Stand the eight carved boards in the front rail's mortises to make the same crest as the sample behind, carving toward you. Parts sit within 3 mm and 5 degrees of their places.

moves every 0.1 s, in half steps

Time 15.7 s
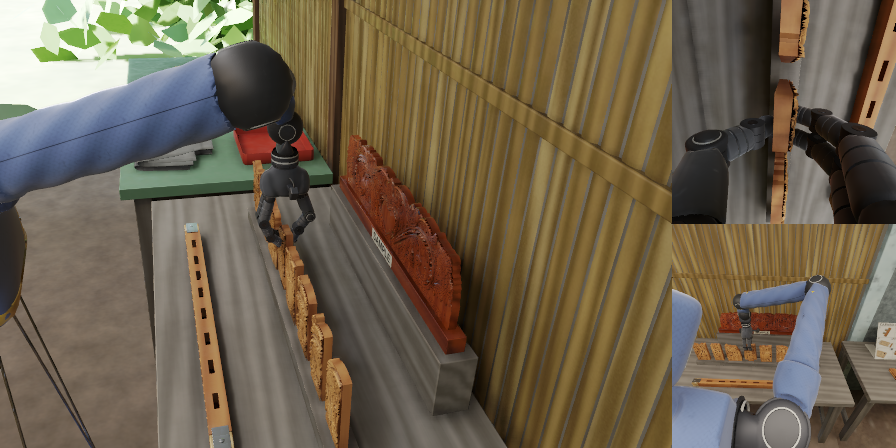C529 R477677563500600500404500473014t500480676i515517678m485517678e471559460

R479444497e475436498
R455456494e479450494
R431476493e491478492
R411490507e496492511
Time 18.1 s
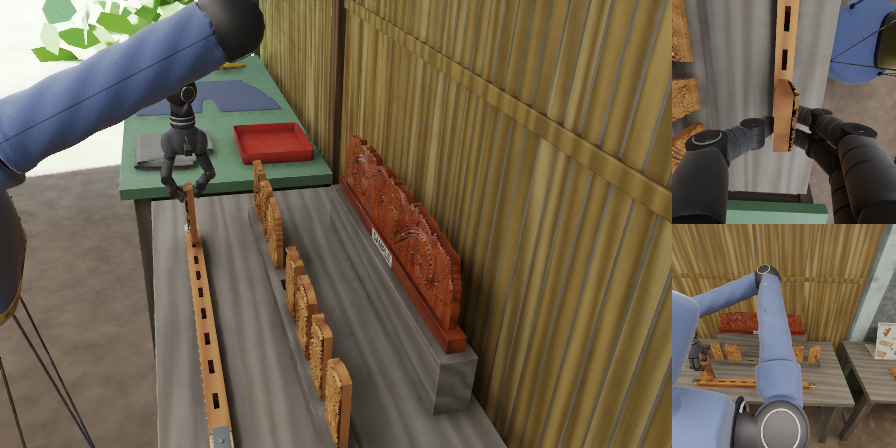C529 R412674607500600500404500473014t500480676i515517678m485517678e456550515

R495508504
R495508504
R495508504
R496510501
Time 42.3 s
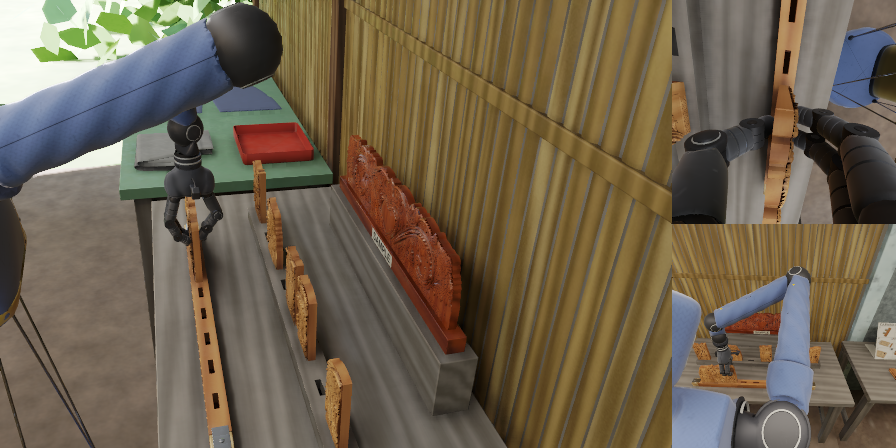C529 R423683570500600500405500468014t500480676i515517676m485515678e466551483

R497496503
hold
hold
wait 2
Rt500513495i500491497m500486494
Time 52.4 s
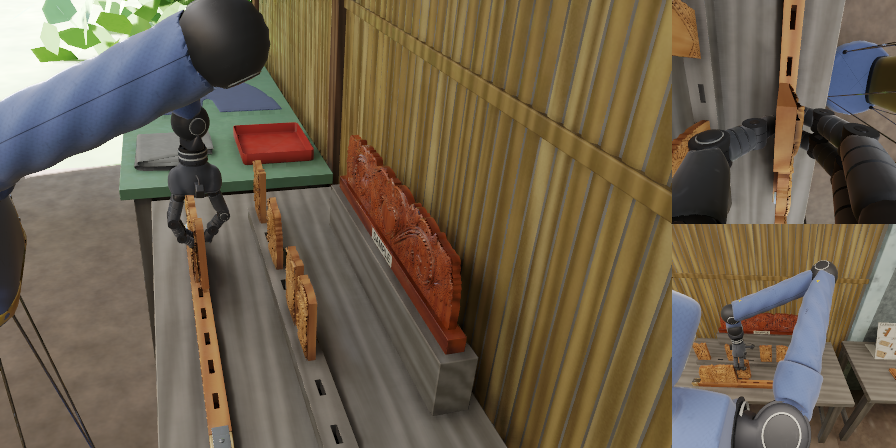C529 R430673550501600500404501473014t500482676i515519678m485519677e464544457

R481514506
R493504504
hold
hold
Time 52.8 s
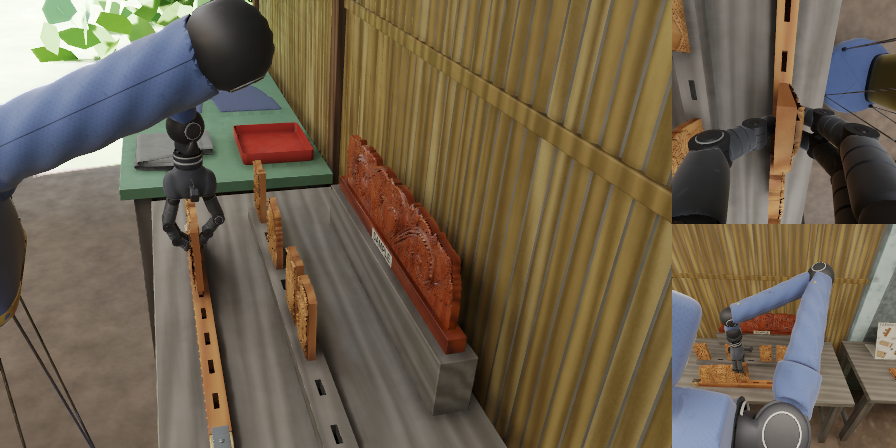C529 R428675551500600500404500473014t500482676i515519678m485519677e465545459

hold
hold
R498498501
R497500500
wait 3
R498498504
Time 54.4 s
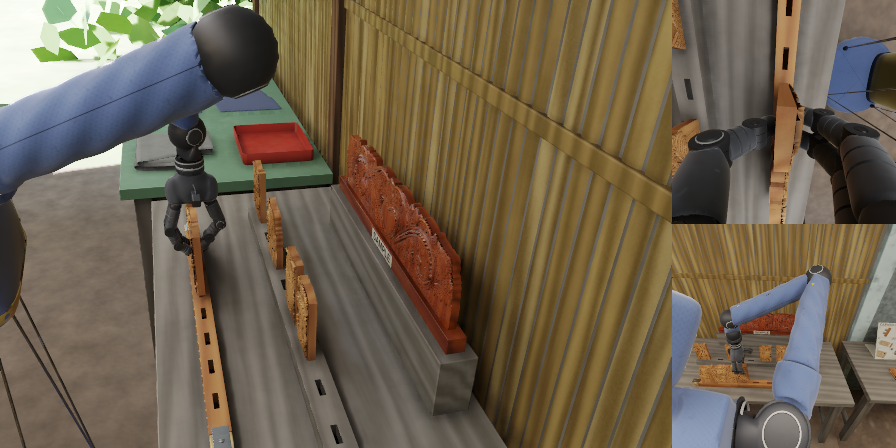C529 R428679552500600500404500473014t500482676i515519678m485519677e466548461

R497510503
R497508503
R497508500
R497508500
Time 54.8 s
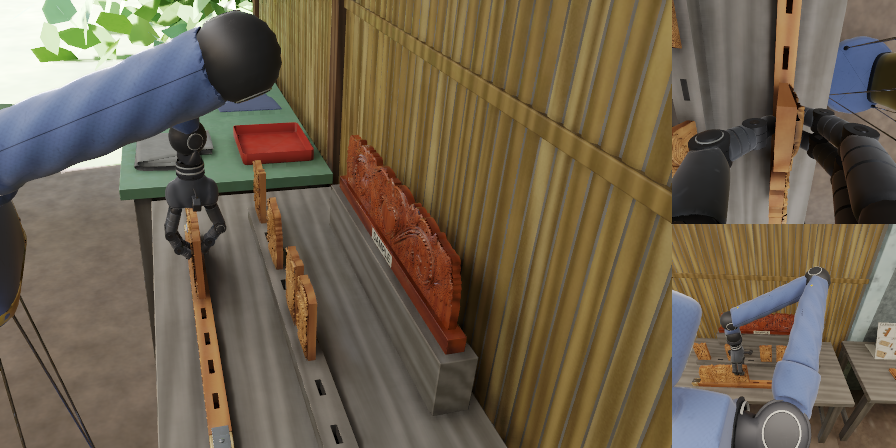C529 R428681552500600500404500473014t500482676i515519678m485519677e467550462

R497508500
R497508503
R497510503
R498496501
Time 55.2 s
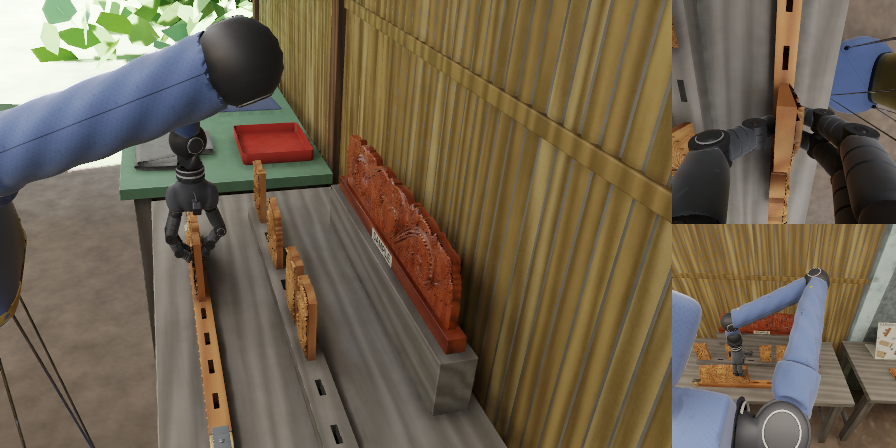C529 R428683552500600500404500473014t500482676i515519677m485519677e468552463

R496496501
hold
hold
R498498501
hold
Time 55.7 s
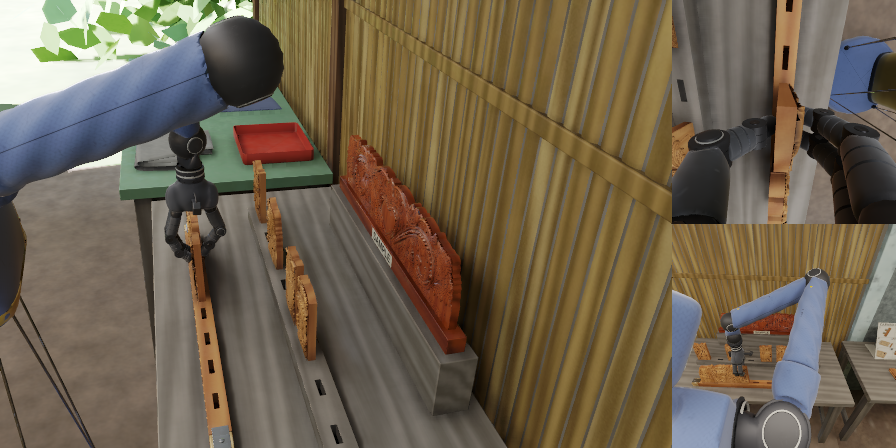C529 R428683552500600500404500473014t500482676i515519677m485519677e468552463

Rt500520491m500483493
Rt500510496i500491497m500492497
Rt500499500i500500501m500500501
Rt500498500i500502500m500502500
Rt500498500i500503500m500503500
hold
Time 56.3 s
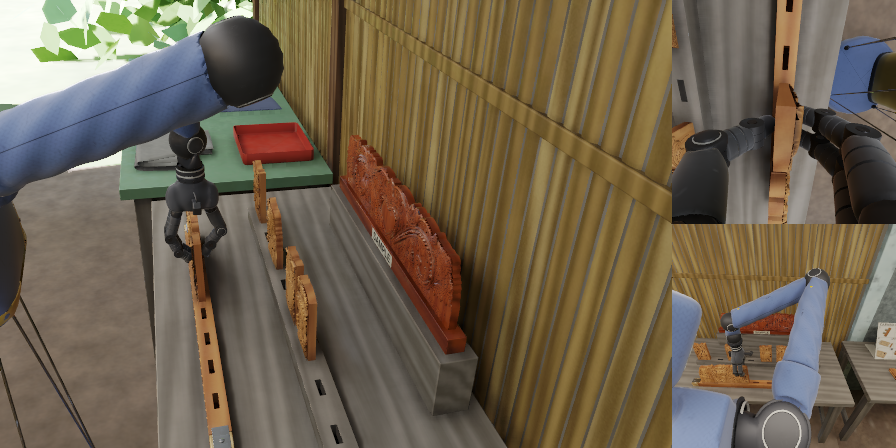C529 R428683552500600500404500473019t500479676i515521678m485521678e468552462

Rt500501500i500500499m500500499
R497486497t500491500i500508500m500508500
R499466493
R503440485
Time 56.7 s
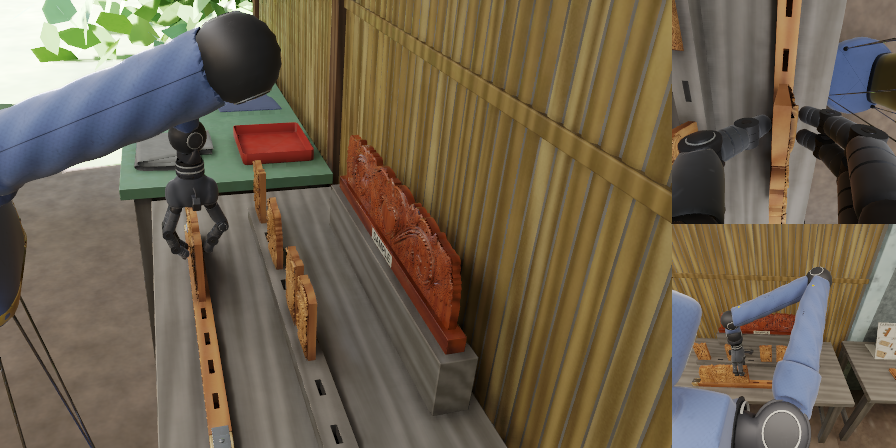C529 R428680551500600500404500473030t500473676i515526678m485526678e467550461

R507422478t500496500e477454446
R524422476e475456437
R547434475
R571456476
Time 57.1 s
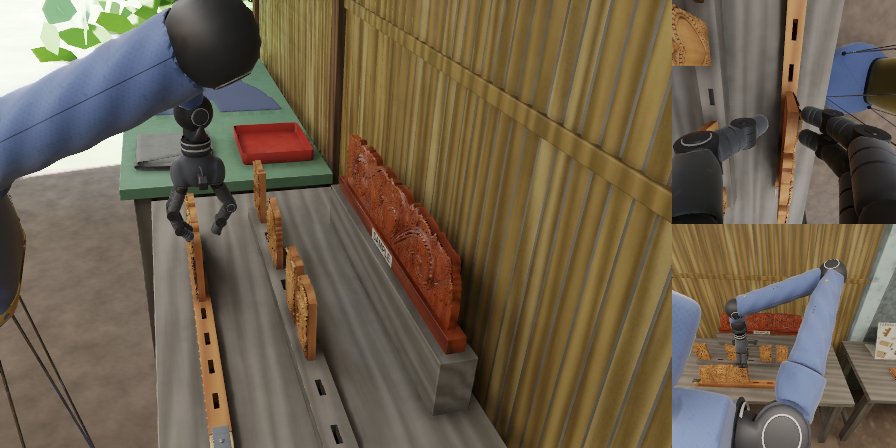C529 R436664545500600501404500473037t500470676i515529678m485529678e462541448

R594472475
R605486475e495508451
R608496478e497510460
R609500480e501514467
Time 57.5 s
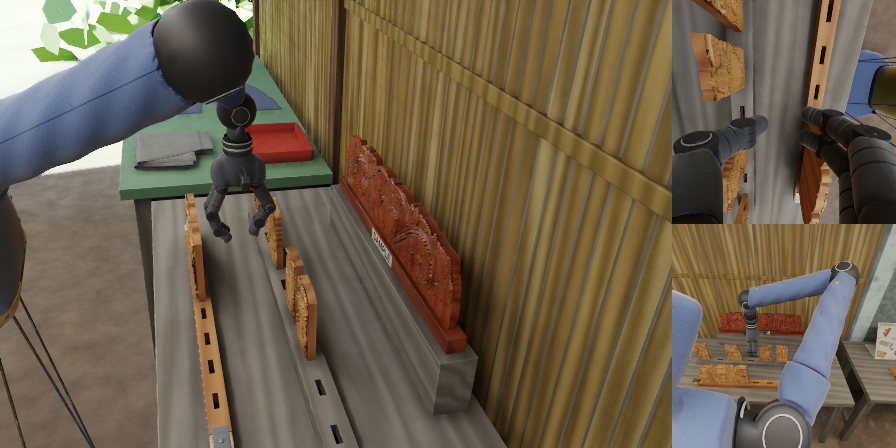C529 R458662540499600501404499472037t500470676i515529678m485529678e461542437

R609504480e505518475
R605504481e506516482
R595506482e505516488
R578504486e505514493
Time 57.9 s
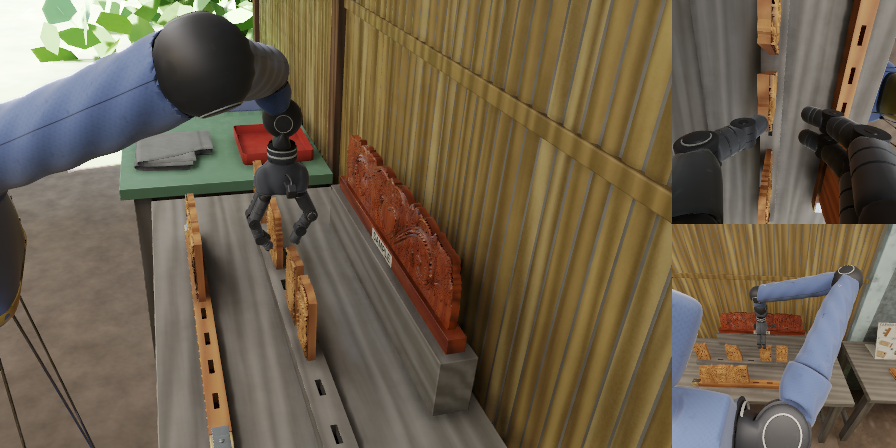C529 R478663536499600500404499472037t500469676i515529678m485529678e462545433

R553502491
R529498497
R509498498
hold
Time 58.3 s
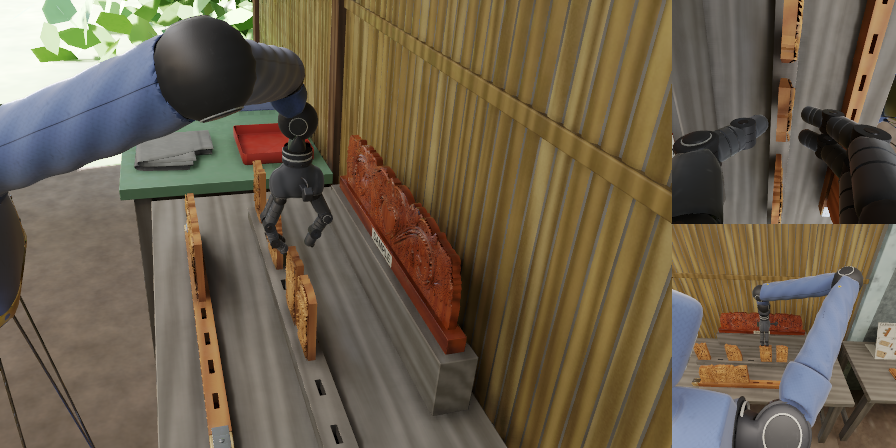C529 R486664534500600500404500473037t500469676i515529678m485529678e462546432

hold
R497502503
R497518503t500501500i500499500m500499500
R497540503t500509498i500493499m500494499
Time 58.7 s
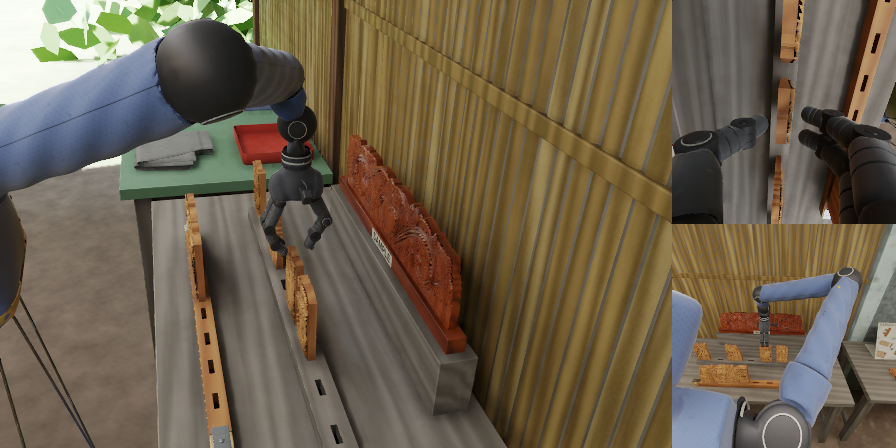C529 R486665534500600500404500473037t500470676i515529678m485529678e462547432

R498564501t500501500i500499500m500499500
R498578501t500508498i500493499m500494499e522544510
R498568501t500500502i500498501m500499501
R496544501t500502501i500496501m500497501
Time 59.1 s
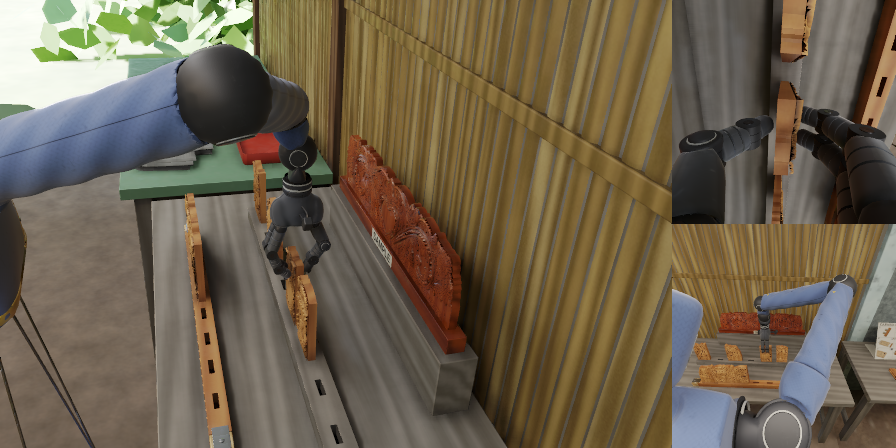C529 R486681534500600500404500473026t500476676i515524678m485525678e466554435

R496520501t500502502i500496501m500497501
Rt500505500i500495500m500495500
Rt500505500i500494500m500495500
Rt500506500i500494500m500495500
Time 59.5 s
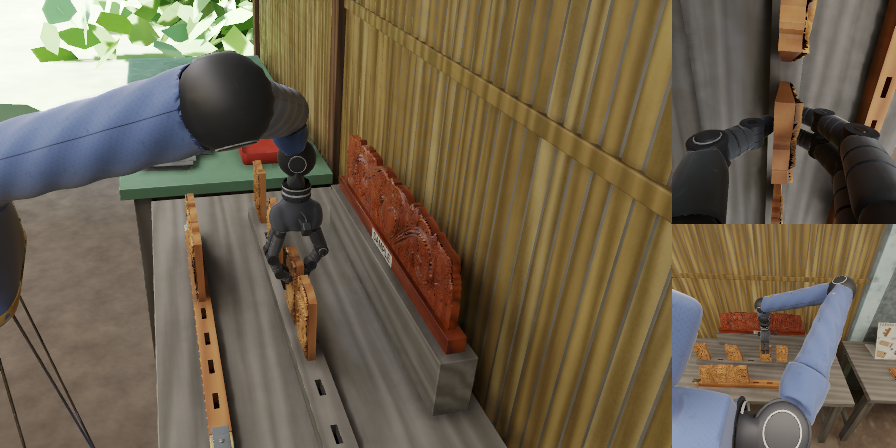C529 R486683534500600500404500473018t500479677i515520679m485520678e467556435

Rt500501500i500499500m500495500
Rt500503499i500497499m500498500
Rt500511495i500490496m500492497
Rt500521491i500483493m500486494
Rt500525488i500480491m500482492
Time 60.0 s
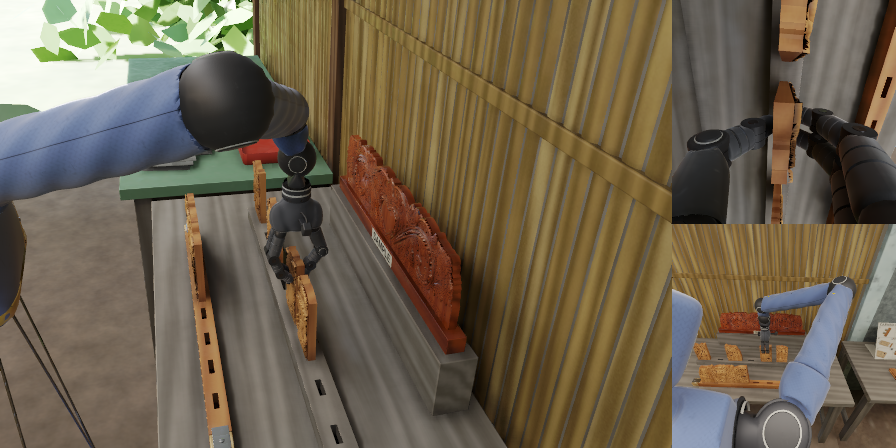C529 R486683534500600500404500473015t500480677i515518678m485518678e467556435

hold
Ri500480492
hold
Rt500523489
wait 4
R497494503
hold
hold
hold
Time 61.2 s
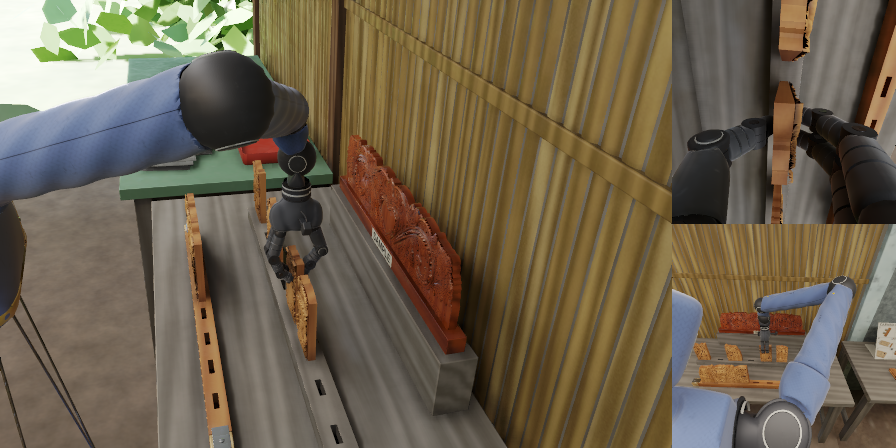C529 R486683534500600500404500473014t500481676i515518678m485518678e467556435

R497478500
R497460500
R493446501
R483444499e485472489
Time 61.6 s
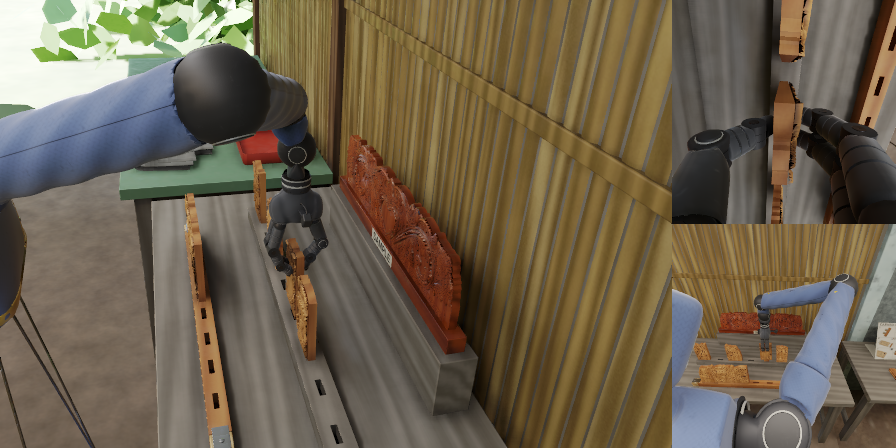C529 R486677534500600500404500473014t500481676i515518678m485518678e466553433

R464454492e484474485
R439472487e489486478
R416486485e492494478
R400494488e493496482
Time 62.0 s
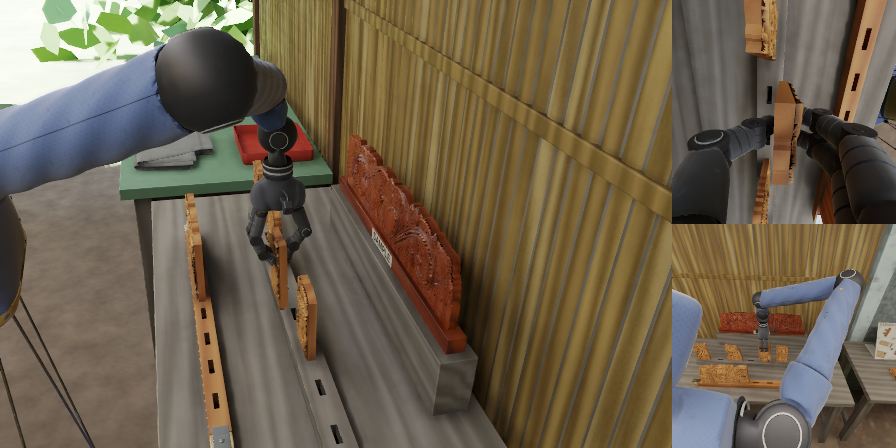C529 R475670532501600500404501473014t500481676i515518678m485518678e463548429

R391498496e496496495
R393496505e499496508
R390498507e502494514
R392502503e502496514
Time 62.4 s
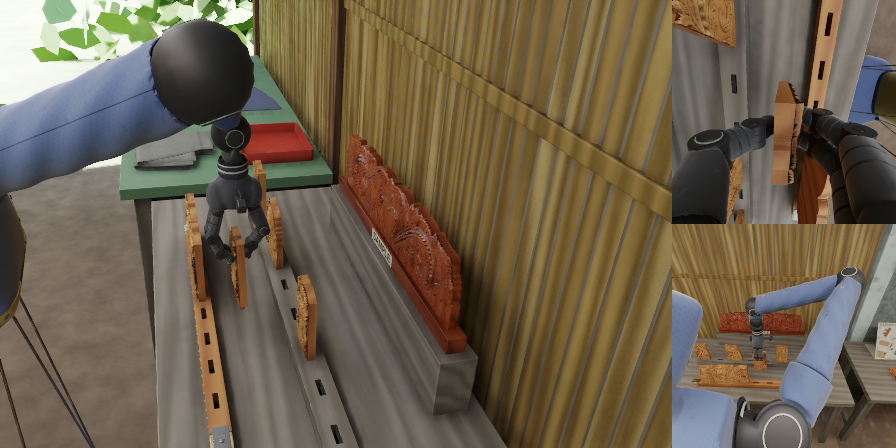C529 R452670532501600500404501473014t500481676i515518678m485518678e462546431

R402506497e503502513
R415510494e505506512
R442516494e506512510
R465520499
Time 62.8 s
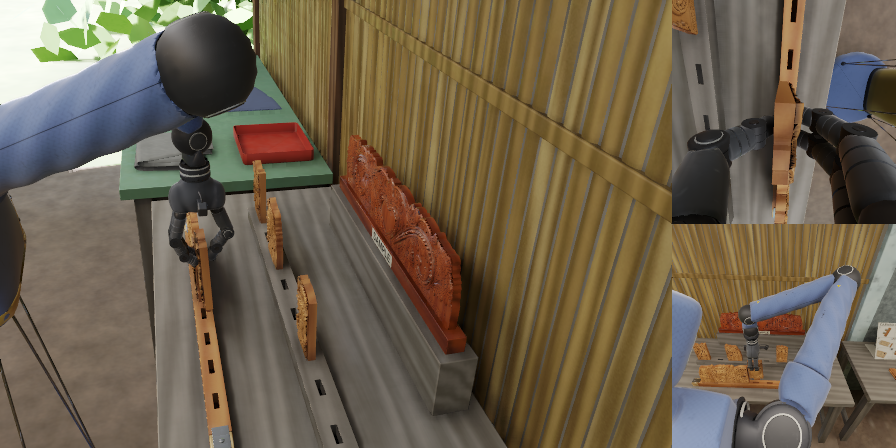C529 R435673531501600500404501473014t500481676i515518678m485518678e463546435

R484514500
hold
hold
hold
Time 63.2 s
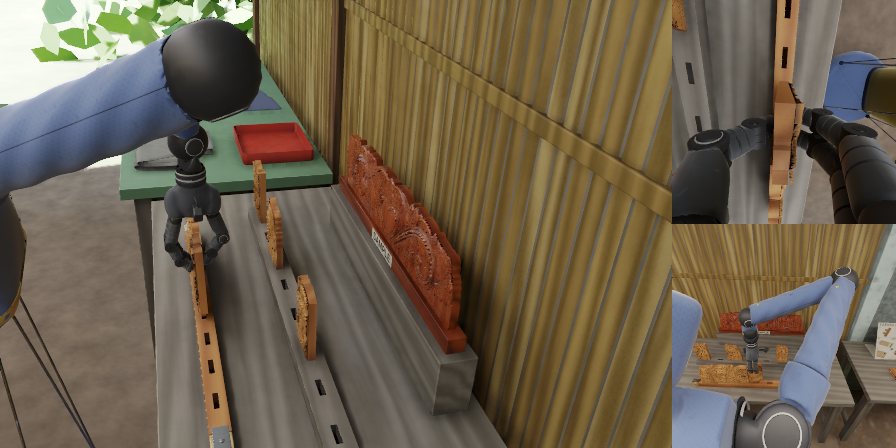C529 R434675530500600500404500473014t500481676i515518678m485518678e463547436

R497498503
R498502507
R497506508
R498506507
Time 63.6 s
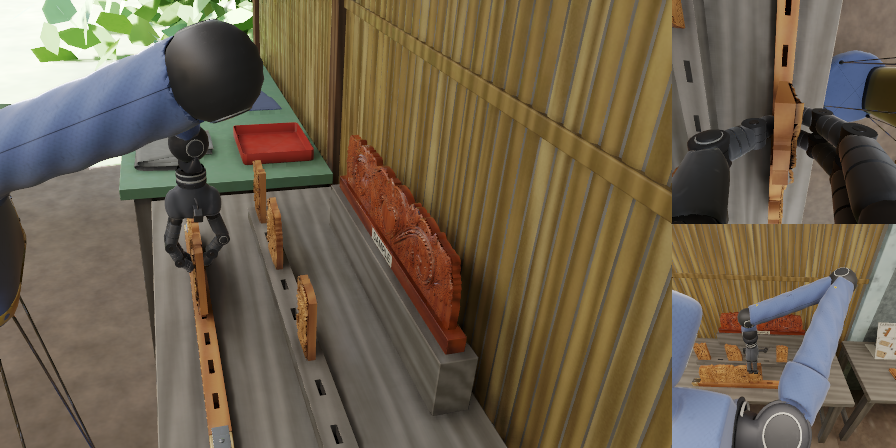C529 R433676532500600500404500473014t500481676i515518678m485518678e464548437

R497508503
R497508500
R497508500
R497508503
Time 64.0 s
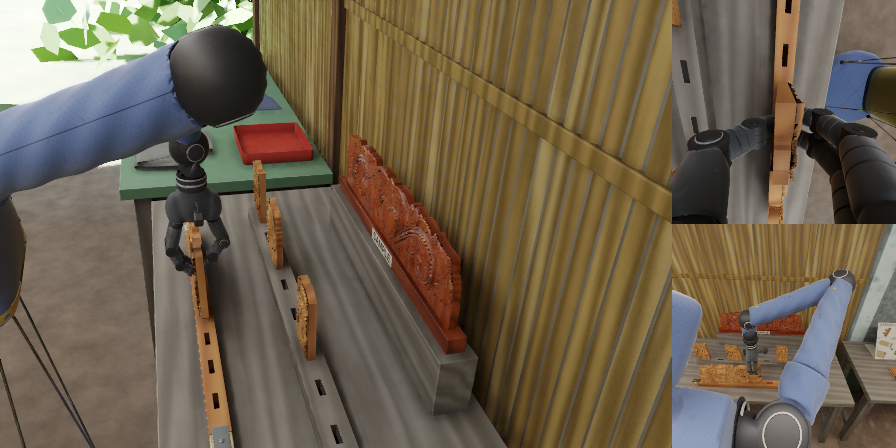C529 R434678531500600500404500473014t500482676i515518678m485518678e465550438

R497508503
R497508503
R498508501
R497510500
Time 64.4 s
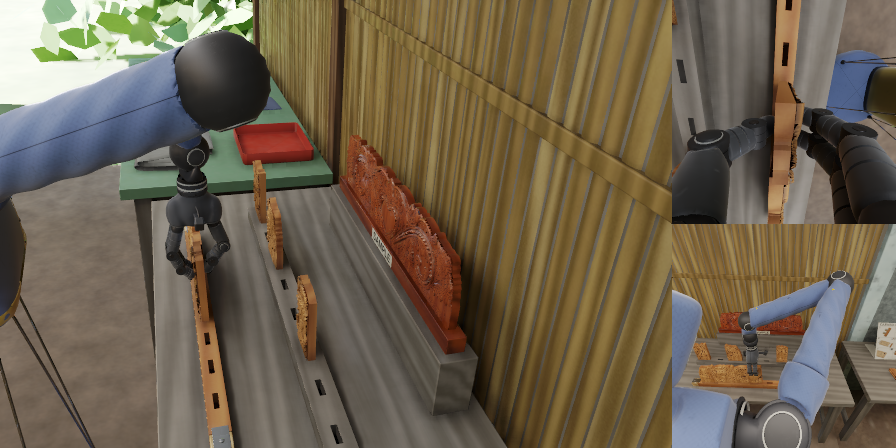C529 R434681532500600500404500473014t500482676i515518678m485518678e466551439

R496508501
R497508503
R497508503
R498508501
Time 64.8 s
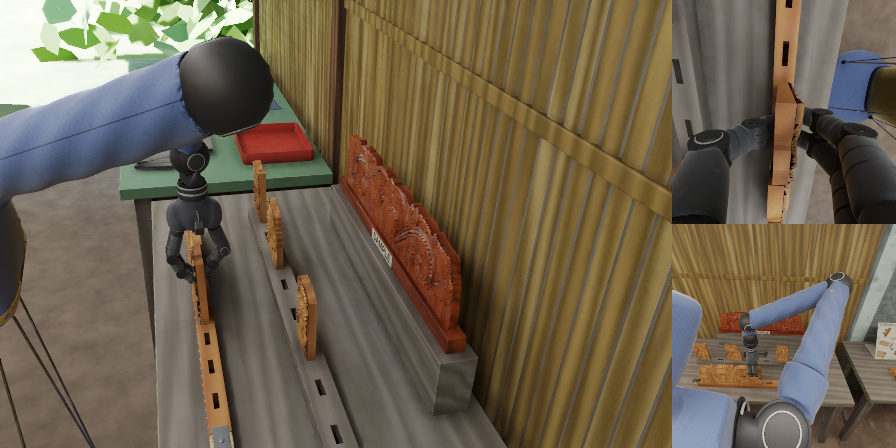C529 R434683532500600500404500473014t500482676i515518678m485518678e467553439

R498496501t500523490m500482492
R496496501
hold
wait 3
R498498501t500520491i500482493m500483493
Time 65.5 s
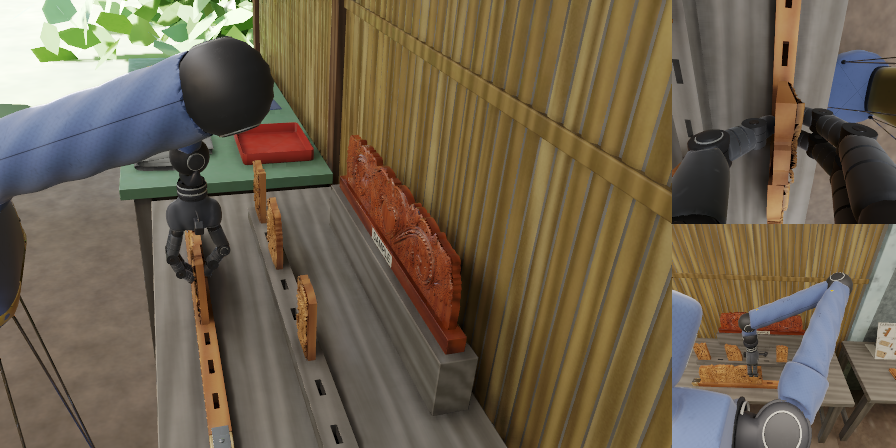C529 R434683532500600500404500473014t500482676i515518678m485518678e467553439

Rt500509496i500492497m500492497
Rt500499500i500501500m500501500
Rt500498500i500502500m500502500
Rt500498500i500503500m500503500
Rt500498500m500503500
Ri500502500m500502500
Rm500501500
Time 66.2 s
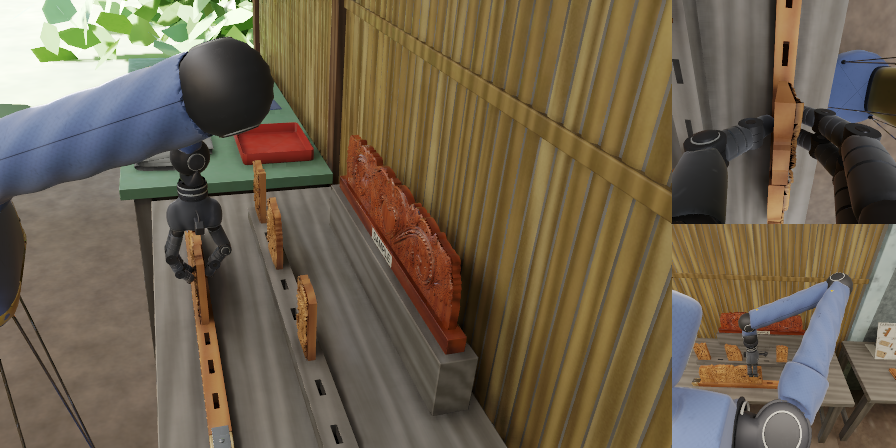C529 R434683532500600500404500473021t500478676i515521678m485521678e467553439

Rt500499500
R495484507t500492500i500508500m500507500
R493466514
R490442525
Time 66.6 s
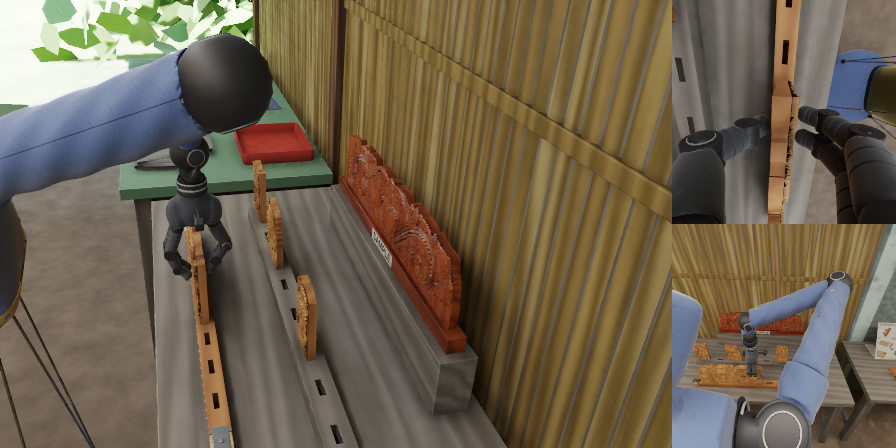C529 R433680533500600500404500473032t500472676i515527678m485526678e466552440

R487424534m500503500e479450513
R492422552t500499500e479448528
R498434568e485460544
R506452587e492474565
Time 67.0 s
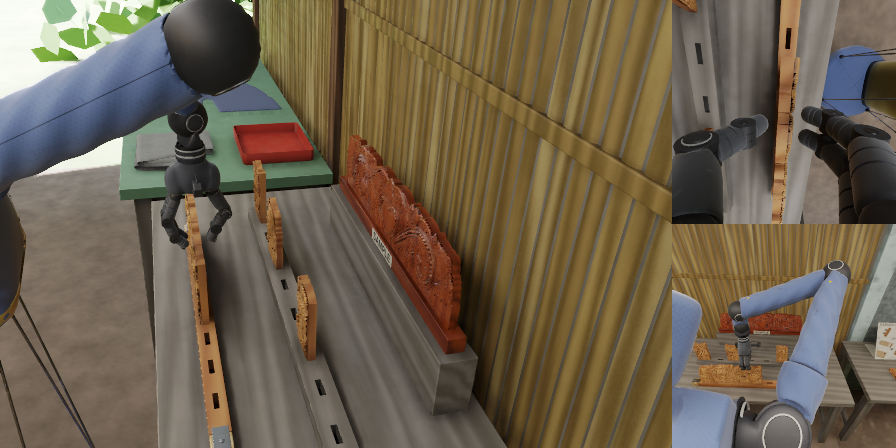C529 R432667541500600500404500473037t500469676i515530678m485529678e462541446

R511470599e498486581
R515482606e500496589
R516490610e499502593
R517498609e499506593
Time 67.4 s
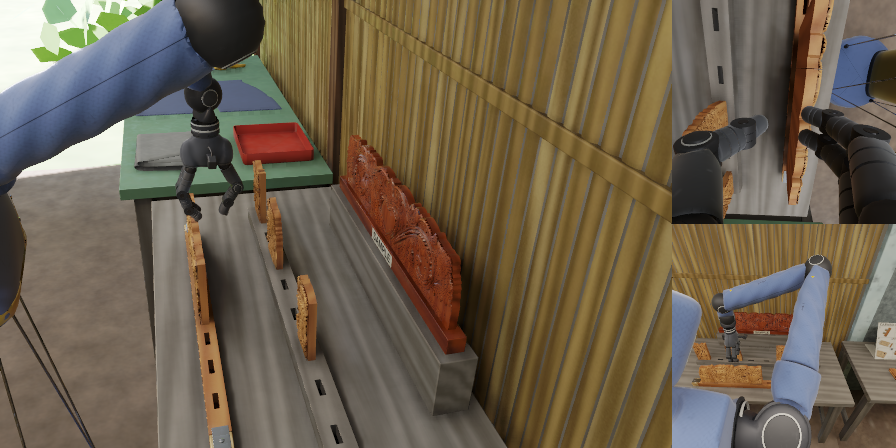C529 R436661564500600500404499473037t500469676i515530678m485529678e461538466

R517500609e496508593
R519502608
R519502608
R520502609
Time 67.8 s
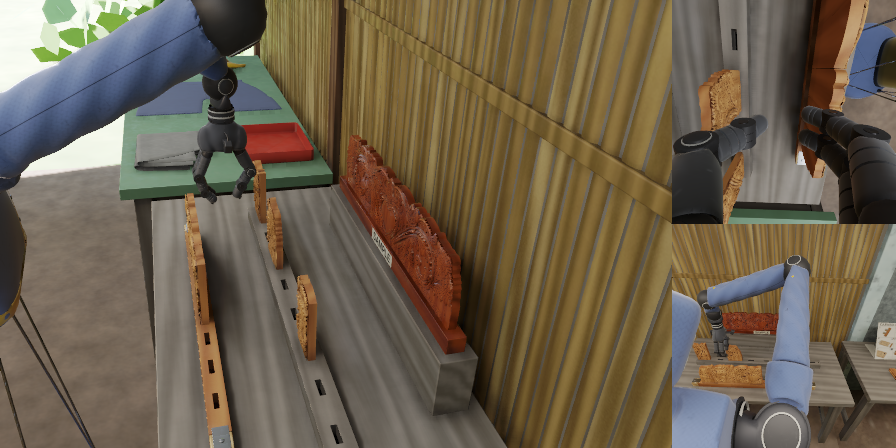C529 R440661584499600500404499473037t500469676i515530678m485529678e460540486

R519502611e483512594
R519502611e479514595
R519502611e476516595
R519504611e471520596
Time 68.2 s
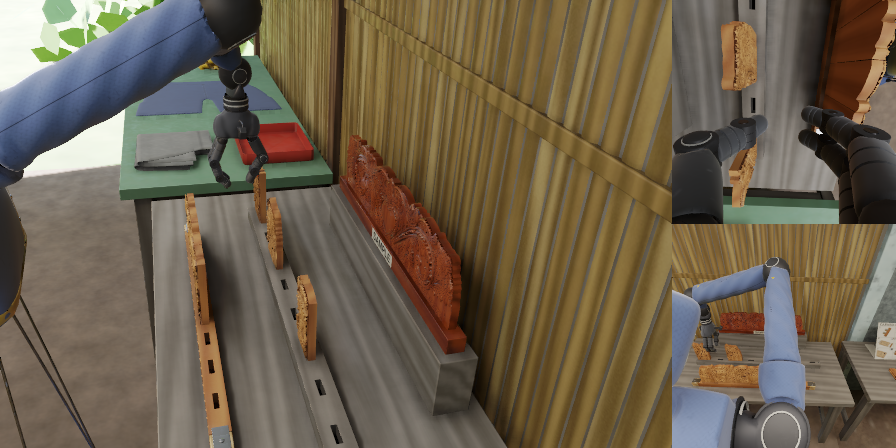C529 R445662607499600499404499473037t500469676i515530678m485529678e455543507

R520502609
R520502609
R520502609
R516502602
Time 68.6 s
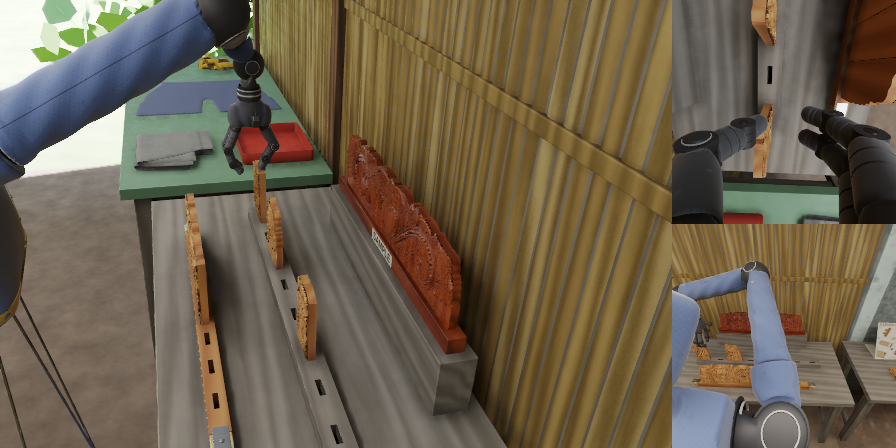C529 R450663633499600500404499472037t500469676i515530678m485529678e447547527

R516502592
R513502570
R509500550
R505498527
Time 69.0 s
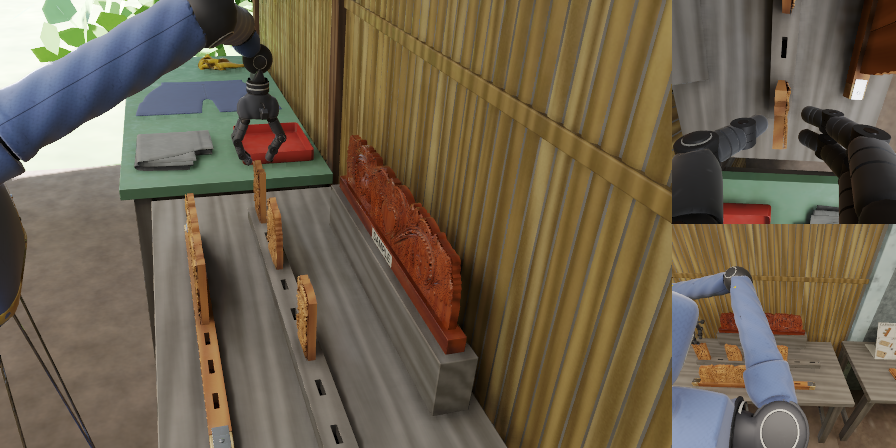C529 R453664648499600500404499473037t500469676i515530678m485529678e439551542

hold
hold
hold
R499498498500502500500
